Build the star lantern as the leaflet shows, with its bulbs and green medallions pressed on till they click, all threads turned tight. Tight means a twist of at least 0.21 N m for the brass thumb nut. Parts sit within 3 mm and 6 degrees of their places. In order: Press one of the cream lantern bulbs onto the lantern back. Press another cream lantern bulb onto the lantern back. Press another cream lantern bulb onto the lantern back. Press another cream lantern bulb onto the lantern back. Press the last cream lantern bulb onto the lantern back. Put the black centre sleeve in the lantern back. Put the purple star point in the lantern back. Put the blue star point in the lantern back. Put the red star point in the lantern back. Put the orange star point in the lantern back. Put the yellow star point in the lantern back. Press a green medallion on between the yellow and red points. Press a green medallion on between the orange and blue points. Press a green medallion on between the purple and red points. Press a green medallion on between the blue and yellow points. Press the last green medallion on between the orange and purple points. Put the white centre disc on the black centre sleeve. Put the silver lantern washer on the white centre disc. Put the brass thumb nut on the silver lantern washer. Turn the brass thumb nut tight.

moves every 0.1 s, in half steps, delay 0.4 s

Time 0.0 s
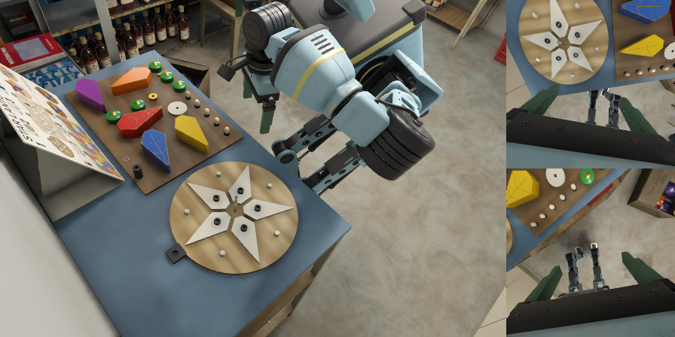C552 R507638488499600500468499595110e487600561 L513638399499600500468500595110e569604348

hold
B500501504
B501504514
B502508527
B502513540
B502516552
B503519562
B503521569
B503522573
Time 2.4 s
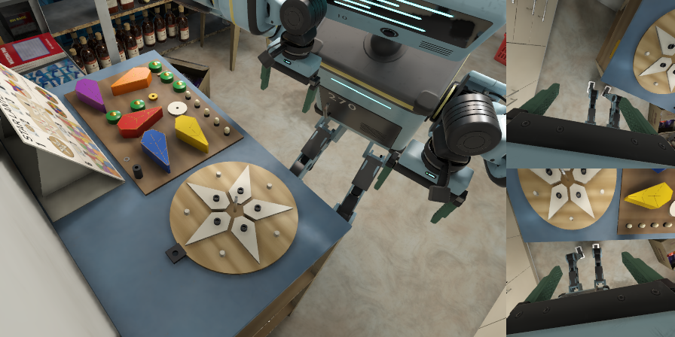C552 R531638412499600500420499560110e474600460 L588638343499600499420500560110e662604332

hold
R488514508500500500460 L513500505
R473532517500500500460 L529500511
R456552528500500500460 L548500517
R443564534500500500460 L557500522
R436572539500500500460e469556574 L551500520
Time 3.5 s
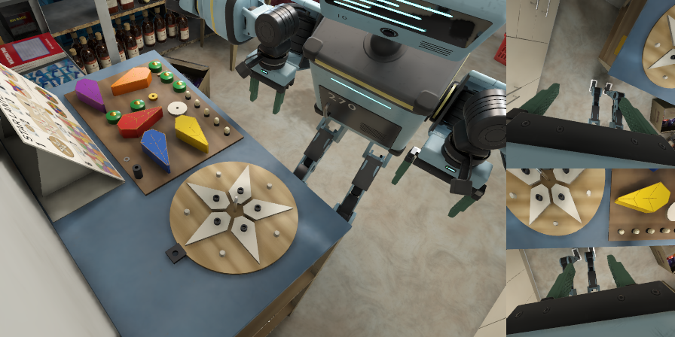C552 R519652420499600500420500560053e467611474 L599639347499600499420500560110e673606334

R449566533
R465558523501502502500
R481544511
R493528503
R498516501
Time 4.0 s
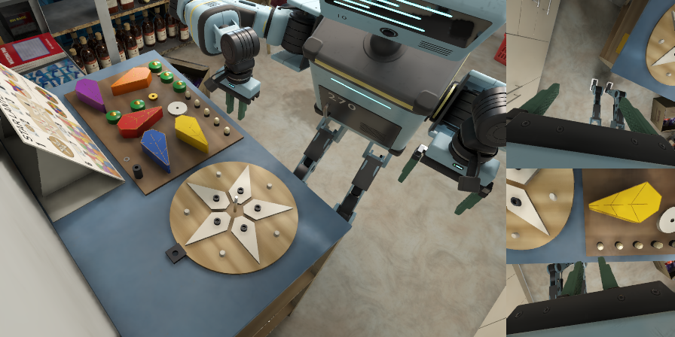C552 R502672430500600500420500559028e464627497 L602638348499600499420500560110e675607335

R500508500
R500504500
hold
hold
hold
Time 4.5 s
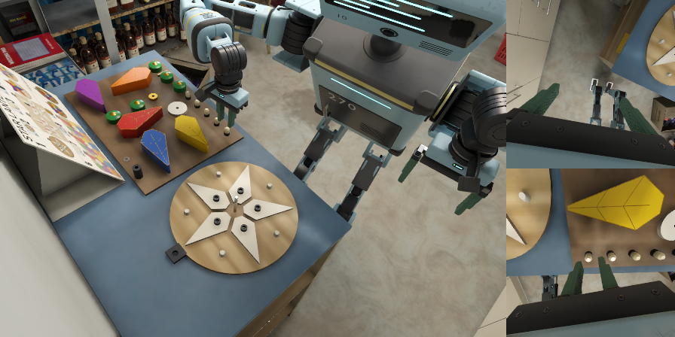C552 R497682433500600500420500560028e465632503 L602638348499600499420500560110e675607334

R505514497
R507528497
R505536497e498504496
R502534499
R502522499
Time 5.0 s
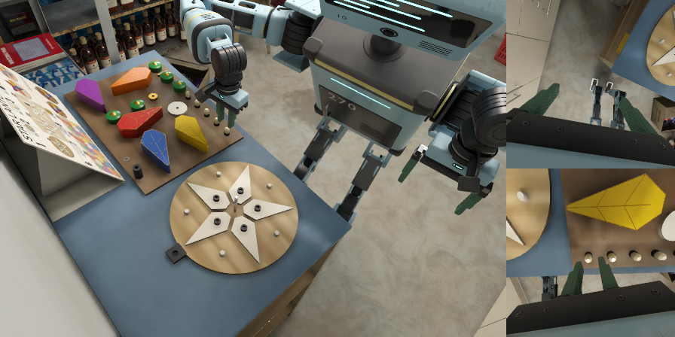C552 R497683433499600500420500560028e465632503 L602638348499600499420500560110e675607334

hold
hold
hold
R500500500500500500472
hold
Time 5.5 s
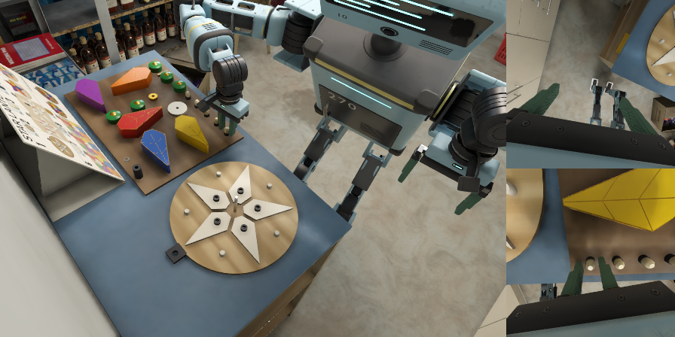C552 R498691433500600500420500560028e465634502 L602638348499600499420500560110e675607334

hold
hold
R500492500
R500476500
R502466486
R506466466
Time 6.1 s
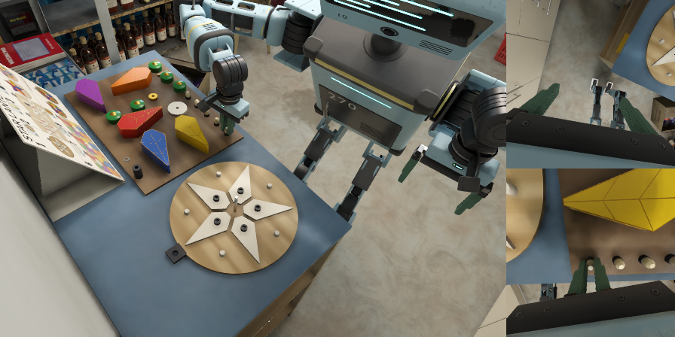C552 R498691433500600500420500560013e465634502 L602638348499600499420500560110e675607334

R510470438
R516472411
R519474396e497476385 Le500502500
R520476391e507476384
R520478391e514480389
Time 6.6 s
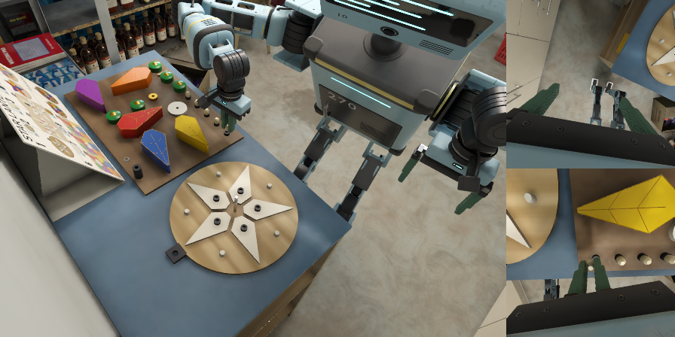C552 R499684428500600500420500560013e464632498 L602638348499600499420500560110e675607335

R520478391e521482395
R520478391e527486399
R520478391e535484402
R519478390
R519478390
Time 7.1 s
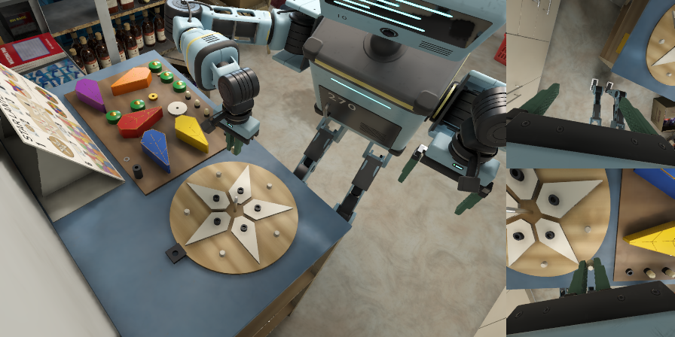C552 R504677400500600501420499560013e464626468 L602638348499600499420500560110e675607334

R518480392
R519484394
R517496408
R511518433
R504540461
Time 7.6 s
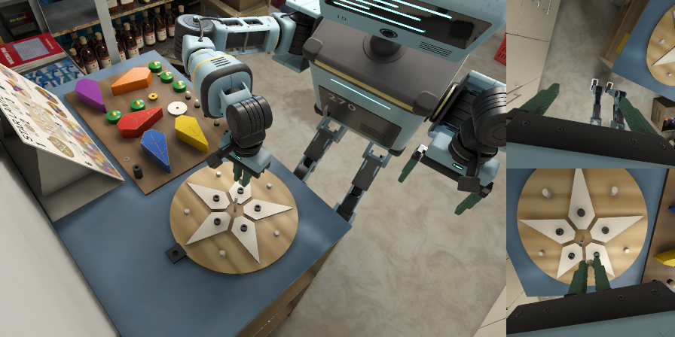C552 R510671370500600501420499560013e475622442 L602638348499600499420500560110e675607334

R499560483
R498560496
R498542501
R498524501
R498512501
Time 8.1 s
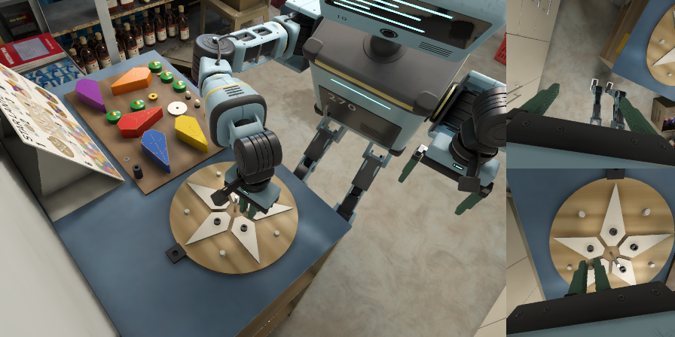C552 R513675352500600500420499560013e487624425 L602638348499600499420500560110e675607334

R500506500
R500502500
hold
hold
R498506501
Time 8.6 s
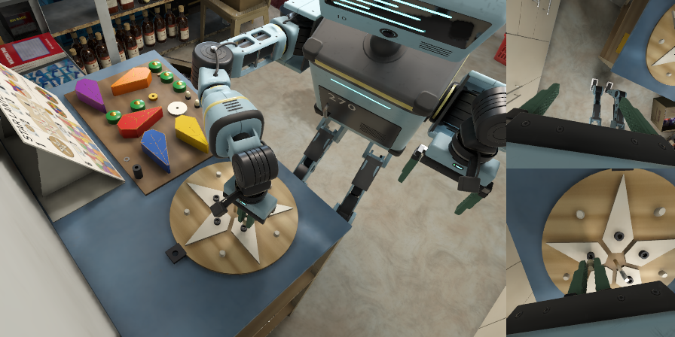C552 R513684352500600500420500560013e487629424 L602638348499600499420500560110e675607335

R496512500
R497514499
R499514498
R500514500
R500514500
R500514500
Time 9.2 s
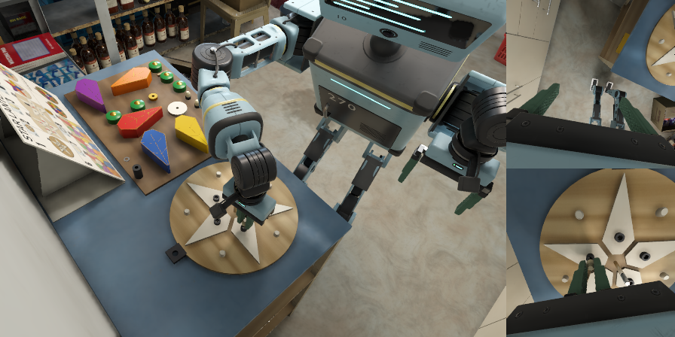C552 R512686352500600500420500560013e486630424 L602638348499600499420500560110e675607335

R500516500
R500514500
R500518500
R500520500
R500518500
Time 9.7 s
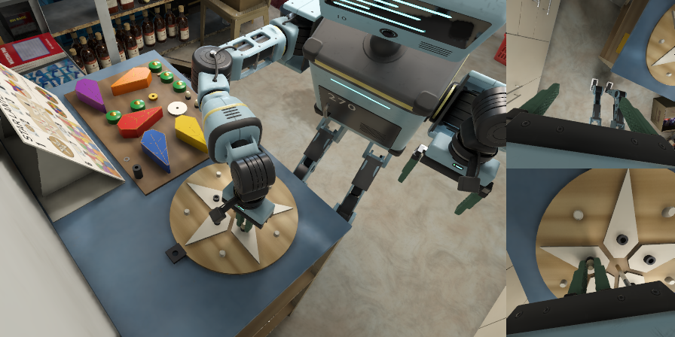C552 R512689352500600500420500560013e486632424 L602638348499600499420500560110e675607335

R500514500
R500508500
R500506500
R500502500
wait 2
R500502500499500498514
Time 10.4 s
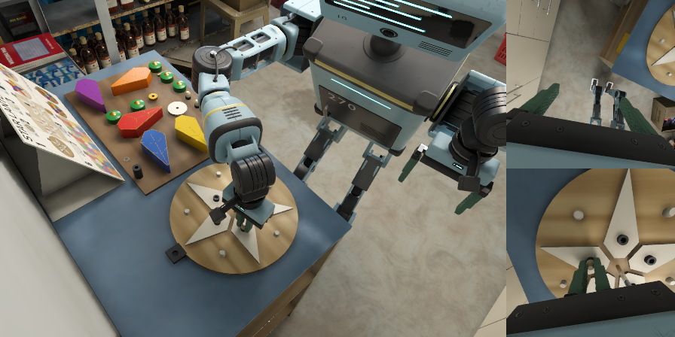C552 R512689352500600500420500560013e486632424 L602638348499600499420500560110e675607335

hold
hold
hold
R500490500
R500476500e501480502
R500456500
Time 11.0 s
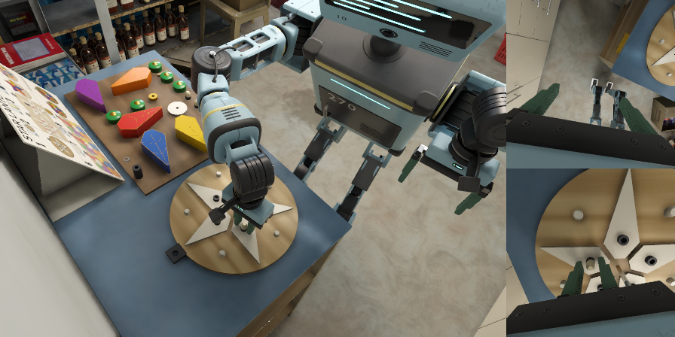C552 R512690352500600500420501560027e486632424 L602638348499600499420500560110e675607335

R501438502
R499434512
R493444528
R484466556
R477486588
